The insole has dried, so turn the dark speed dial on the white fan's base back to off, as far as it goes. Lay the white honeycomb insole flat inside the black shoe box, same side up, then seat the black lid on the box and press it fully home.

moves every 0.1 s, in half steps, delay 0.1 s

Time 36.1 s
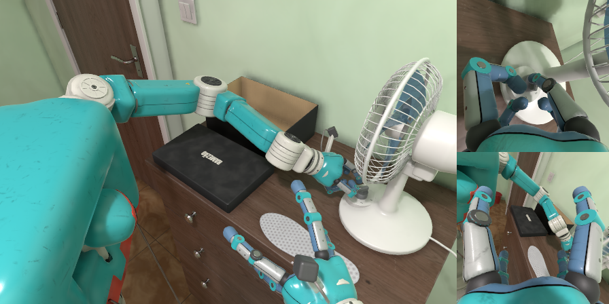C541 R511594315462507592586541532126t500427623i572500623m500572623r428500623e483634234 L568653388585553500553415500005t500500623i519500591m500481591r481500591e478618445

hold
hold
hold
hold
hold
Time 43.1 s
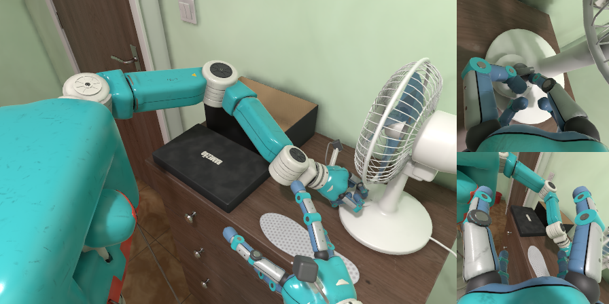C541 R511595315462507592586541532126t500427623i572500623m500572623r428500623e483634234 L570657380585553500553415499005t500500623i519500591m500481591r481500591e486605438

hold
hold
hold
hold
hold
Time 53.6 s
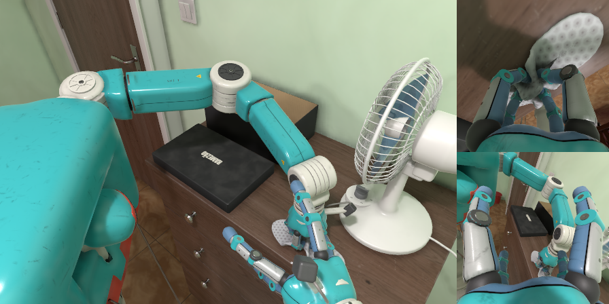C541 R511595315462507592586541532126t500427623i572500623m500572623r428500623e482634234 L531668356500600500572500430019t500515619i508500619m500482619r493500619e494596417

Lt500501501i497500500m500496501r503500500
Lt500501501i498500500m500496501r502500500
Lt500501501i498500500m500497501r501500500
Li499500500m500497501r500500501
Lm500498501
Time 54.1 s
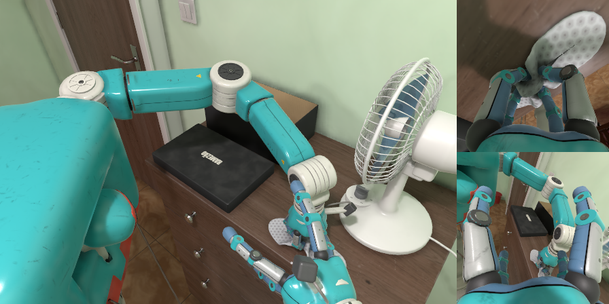C541 R511595315462507592586540532126t500427623i572500623m500572623r428500623e482634234 L531668356501600500572500430031t500519622i509500622m500475621r492500621e494596417

L500498500i499500500m500498501r500500501
Lt500501500
L497496500i499500500m500499501
L497492500r501500499
L494484501
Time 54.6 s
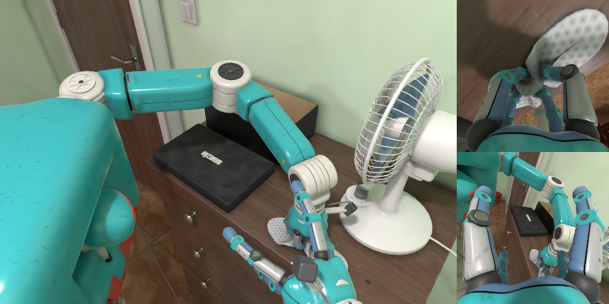C541 R511595315462507592586541532126t500427623i572500623m500572623r428500623e482634234 L531667356501600500572500430037t500521623i511500623m500471623r489500623e494596417

L489472502t500498500
L480462500499500502500
L470454500i498500499m500501499
L460446502
L455438503
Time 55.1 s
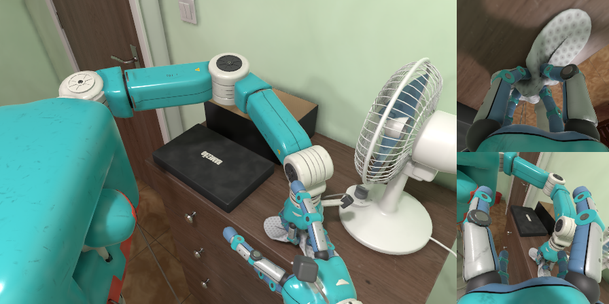C541 R511595315462507592586541532126t500427623i572500623m500572623r428500623e482634234 L528660356500600500572500430040t500522624i511500623m500469624r488500623e494591419

L454434500
L462436501r502500499
L470444500
L480458500
L487472500
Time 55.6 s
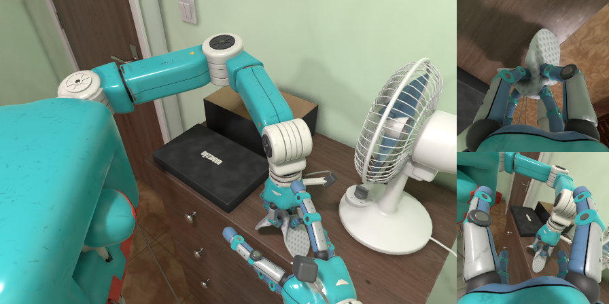C541 R511595315462507592586541532126t500427623i572500623m500572623r428500623e482634234 L518644357500600500572500430041t500522624i512500623m500468623r488500623e492582425

L494484501
L497492500
hold
hold
hold
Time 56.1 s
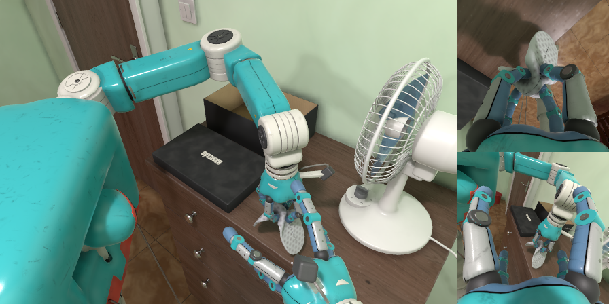C541 R511595315462507592586541532126t500427623i572500623m500572623r428500623e482634234 L516641357500600500572500430041t500522624i512500623m500468623r488500623e492580425

hold
hold
L496494512500498497500
L495486526501498496500
L495478546502500491500
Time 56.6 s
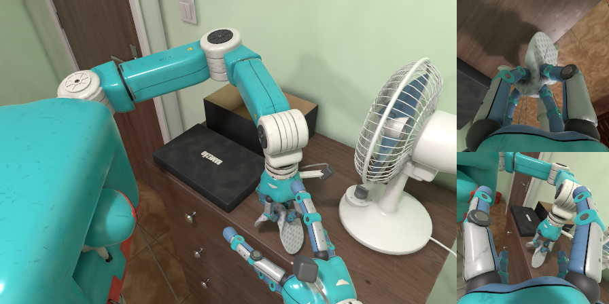C541 R511595315462507592586541532126t500427623i572500623m500572623r428500623e482634234 L516640358500600500572500431041t500522624i512500623m500468623r488500623e491580426

L495470566501500488500
L494462586502500484500
L493460598503500482500
L492458602503500482500
L492456602503498482500
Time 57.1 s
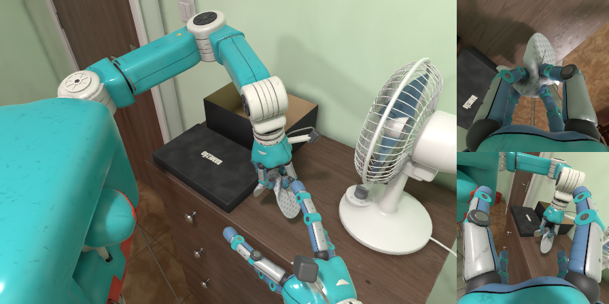C541 R511595315462507592586541532126t500427623i572500623m500572623r428500623e482634234 L516633377513599502572492431041t500522624i512500623m500468623r488500623e482574444

L492456602503498482500
L492456602503500482500
L492458602503500482500e410480565
L492462602504500485500e408484558
L492468602504498488500e411488548
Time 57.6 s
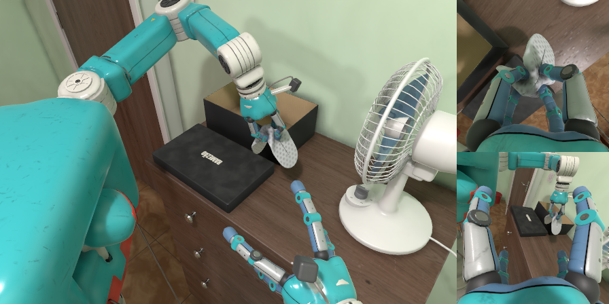C541 R511595315462507592586541532126t500427623i572500623m500572623r428500623e482634234 L515622405529596504570482431041t500522624i512500623m500468623r488500623e461569464

L493476605506498492500
L494484606508498496500
L495490609510498500500
L495496609510498503500
L495498609510498503500
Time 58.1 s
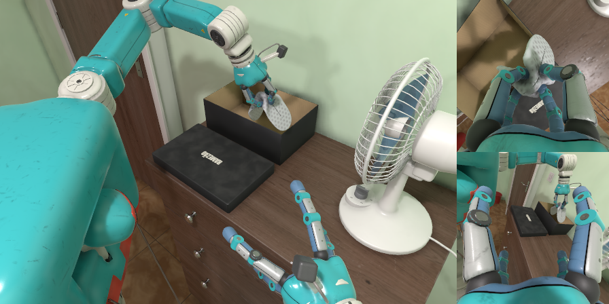C541 R511595315462507592586540532126t500427623i572500623m500572623r428500623e482634234 L515617433535593510570481431041t500522624i512500623m500468623r488500623e439567474

L496500608510498503500
L495502605509498504500
L495512589504498508500
L497526570500498513500
L499544547495498516500
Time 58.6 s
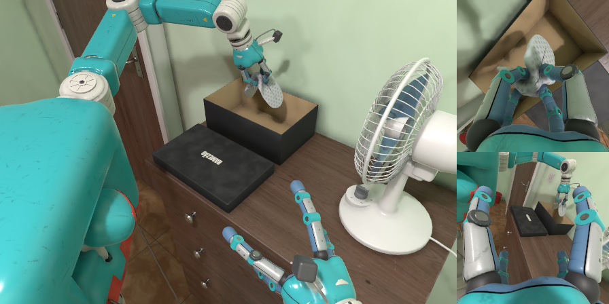C541 R511595315462507592586540532126t500427623i572500623m500572623r428500623e482634234 L514618461531594517571489431041t500522624i512500623m500468623r488500623e429568476

L501558526489500522500
L502568511486500525500
L502574504485500526500e545516494
L502572501486500522500e542520494
L503564500489500517500e536524495
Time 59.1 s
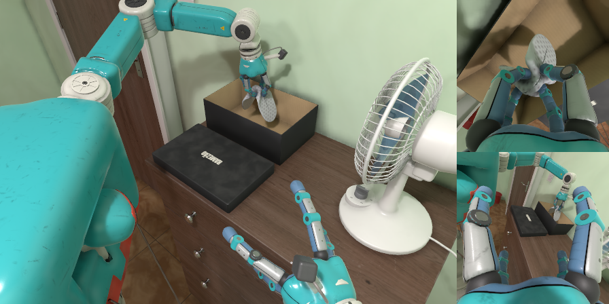C541 R511595315462507592586541532126t500427623i572500623m500572623r428500623e482634234 L514635468510599507573497432041t500522624i512500623m500468623r488500623e436572476

L498562499492500514500
L500554500494500508500
L499548502
L497548500
L497548500i498500499m500502500
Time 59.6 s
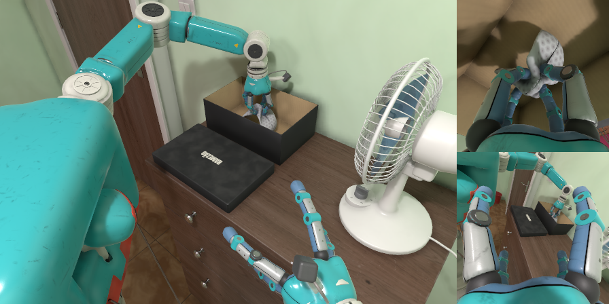C541 R511595315462507592586541532126t500427623i572500623m500572623r428500623e482634234 L514651468500600500573500432040t500522624i512500624m500468623r488500623e443578475

L500546500
L500540500
L500534500
L497524500
L497514500
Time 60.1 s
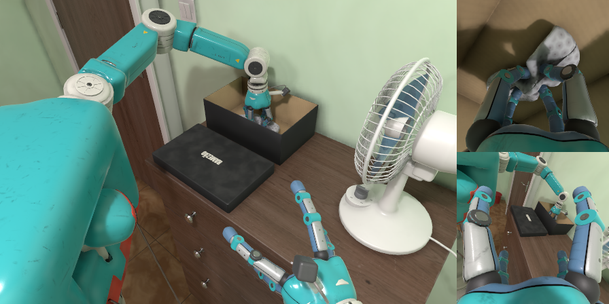C541 R511595315462507592586541532126t500427623i572500623m500572623r428500623e482634234 L514663468500600500573500432041t500522624i513500624m500468623r487500623e446583475

hold
L500500500
hold
hold
L497498500t500499499r502500499
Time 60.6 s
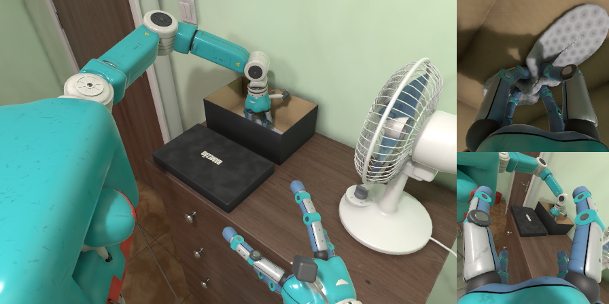C541 R511595315462507592586540532126t500427623i572500623m500572623r428500623e482634234 L514666468500600500573500432040t500522624i513500624m500468623r487500623e446584475

Lt500507501i508500502m500496501r491500502
Lt500522501i528500502m500484500r472500502
Lt500531499i540500499m500477499r460500499
Lt500527498i536500497m500480499r464500497
Li523500496r478500497
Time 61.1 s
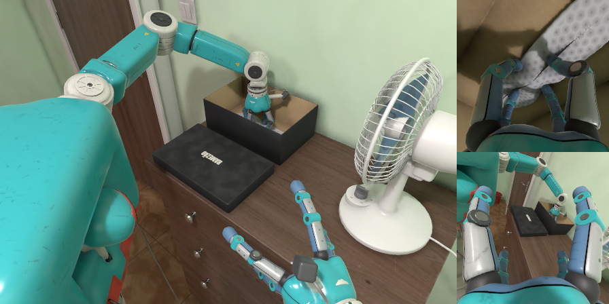C541 R511595315462507592586541532126t500427623i572500623m500572623r428500623e482634234 L514666468500600500573500432073t500542625i535500626m500455624r464500626e446584475

Lt500505499i509500498m500495499r491500498
Lm500499500
Lt500499500
hold
hold
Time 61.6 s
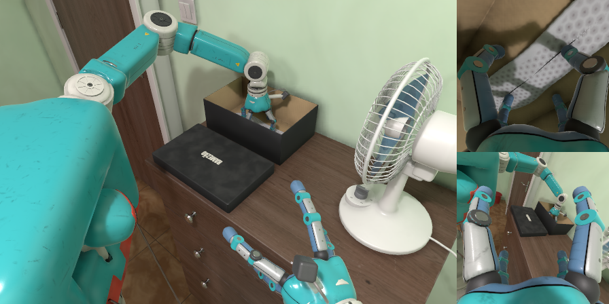C541 R511595315462507592586541532126t500427623i572500623m500572623r428500623e482634234 L513666468500600500573500432099t500556623i556500623m500444623r443500623e446584475

hold
hold
hold
hold
hold
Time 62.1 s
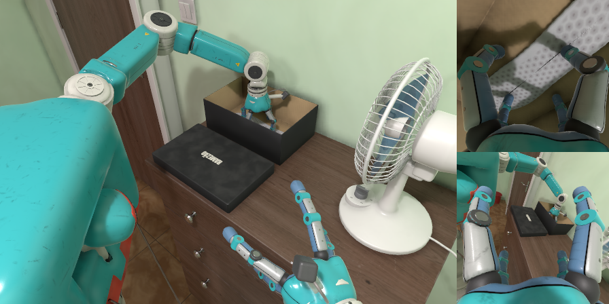C541 R511595315462507592586541532126t500427623i572500623m500572623r428500623e482634234 L514666468500600500573500432099t500556623i556500623m500444623r443500623e446584475

hold
hold
hold
hold
hold
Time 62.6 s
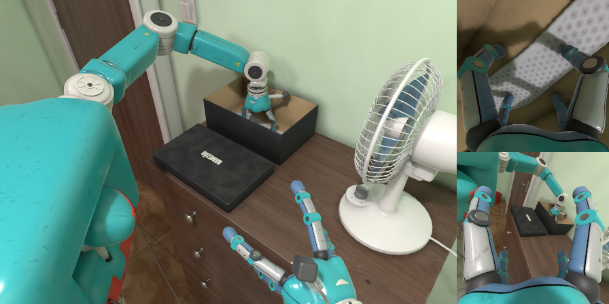C541 R511595315462507592586541532126t500427623i572500623m500572623r428500623e482634234 L514666468500600500573500432099t500556623i556500623m500444623r443500623e446584475

hold
hold
hold
hold
hold
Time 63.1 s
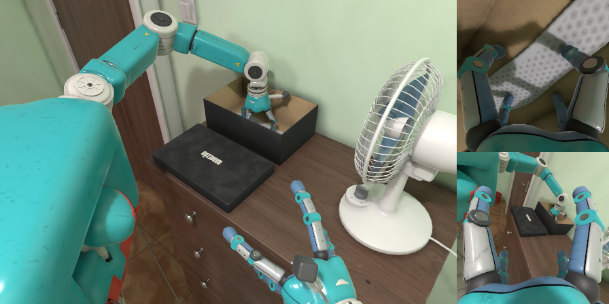C541 R511595315462507592586541532126t500427623i572500623m500572623r428500623e482634234 L514666468500600500573500432099t500556623i556500623m500444623r443500623e446584475

hold
Le498516503
Le494524505
Le494528505
L500496500e494532505
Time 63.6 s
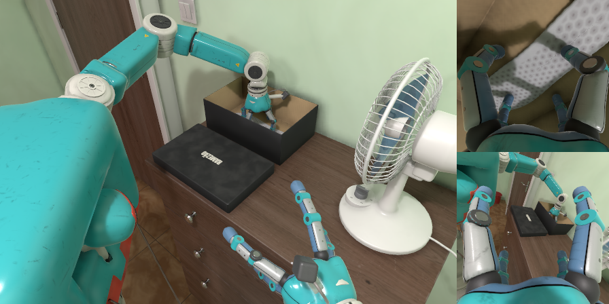C541 R511595315462507592586541532126t500427623i572500623m500572623r428500623e482634234 L513666468500600500573500432099t500556623i556500623m500444623r443500623e445586476

Le495536504
Re500498500 L498498499502500501500e493534502
Re498500499 L498498499e493542502
Le492544501
Le496540499
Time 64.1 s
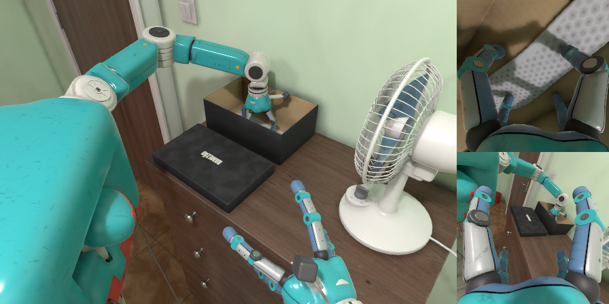C541 R511595315462507592586540532126t500427623i572500623m500572623r428500623e482634234 L514666468500600500573500432099t500556623i556500623m500444623r443500623e443595476

Le496536499
L498498499e495544496
Le496546495
Le498544493
L498498499t500504500i504500500m500496500r496500500e499544492
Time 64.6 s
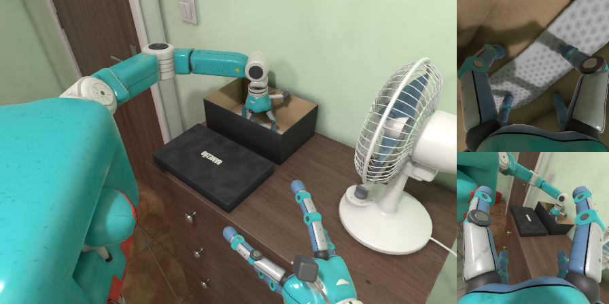C541 R511595315462507592586540532126t500427623i572500623m500572623r428500623e482633234 L514666468500600500573500432099t500556623i556500623m500444623r443500623e442606476

R501502506499502502500 L498494499t500513500i513500500m500487500r488500500
R502512511498504503500 L498490499t500515500i516500500m500484500r485500500
R504524521495506506500 L498478499
R507532528494510508500 L498466499t500505500
R510542536491514508500 L497446500
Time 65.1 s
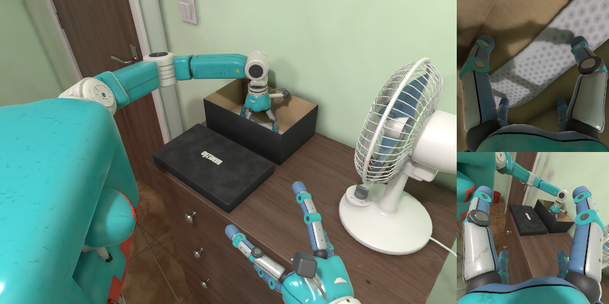C541 R512598318464508593585543529126t500427623i572500623m500572623r428500623e482635234 L513664468500600500573500432126t500571623i572500623m500428623r429500623e442611475

R512550540490516510500 L497428500
R510552543489516512500 L494406498498502499500
R510552543490516513500 L488390496496504495500
R509552544492516511500 L475388493496510489500
R506550542490516510500 L464400490495514484500e452456516
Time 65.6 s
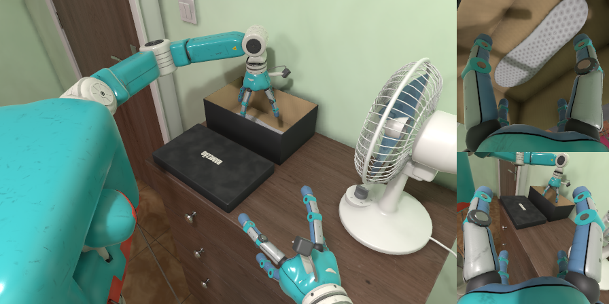C541 R516612328476513596583554513126t500427623i572500623m500572623r428500623e480639236 L513643467502600499572498431126t500573623i573500623m500427623r428500623e441601477

R503540535492514507500 L457428490492516481500e437464517
R502530527495512506500 L456458492492516481500e431470515
R500528523495510506500 L456472492493516482500e427462510
R500524523495508504500 L458472488493516482500e428456505
R499522522496508502500 L458480486494516485500e435482503
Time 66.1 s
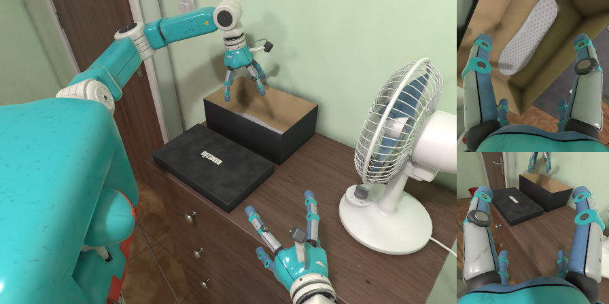C541 R518623337486518597580560500126t500427623i572500623m500572623r428500623e478643239 L503626465518598492560483422126t500573623i573500623m500427623r428500623e424590481

R499520522498510503500 L457484487494516485500e446530504
R499524522496510505500 L454492490492514484500e452562504
R500520523496508505500 L455490496492514484500e453570499
R498528529496510505500 L439488491491520478500e446588492
R497538540495516506500 L417486484487526470500
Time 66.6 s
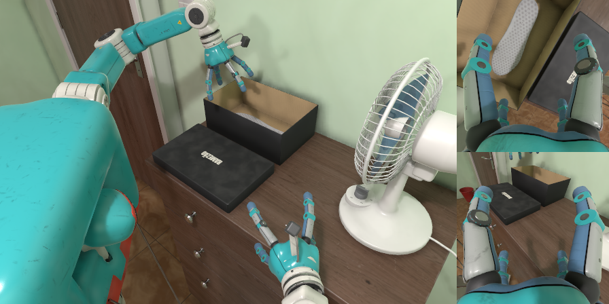C541 R518629343493521598577563492126t500427623i572500623m500572623r428500623e476645241 L492622462531593482546469417126t500573623i573500623m500427623r428500623e409598481

R494546551495522506500 L397494480485530466500
R492540554496522505500 L391498477487530465500e406602448
R488540556498524506500 L388508472488530466500e396586435
R486534557501526506500 L386516468487530467500e387570421
R481526561505526504500 L395528470487528470500e403566413
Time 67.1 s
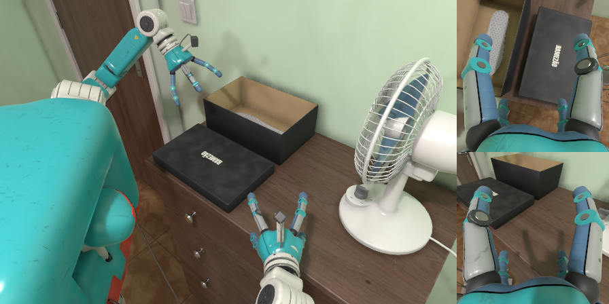C541 R517641356510524597571567476126t500427623i572500623m500572623r428500623e474650247 L466621457551577463511451414126t500573623i573500623m500427623r428500623e386626470

R479518564507526500500 L409540474489524474500e414552409
R479512560508526499500 L434556477491518483500e430540417
R480508553510526497500 L458568486494512491500e457538427
R481512541508522499500 L476578492498506496500e466526439
R486516532507514498500 L488586496e469514449
